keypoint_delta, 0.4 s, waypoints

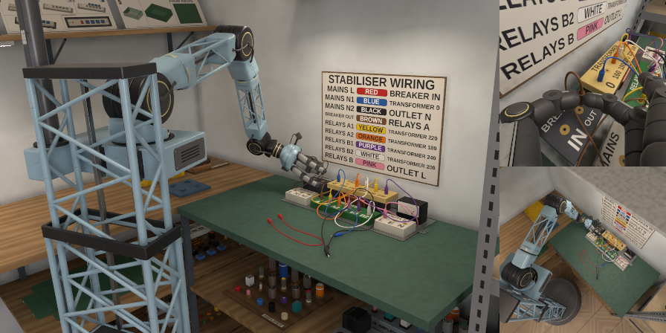R 260 557 1751, 88 39 -26, -28 -1 -96, 3, tips 0 -16 159, 30 92 178, 0 10 161, -30 98 175. Camera 1505, -1 29 96, 100 5 0

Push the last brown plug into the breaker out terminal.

R500514499500494498503495506t500509494i500502499m500487492r500498501
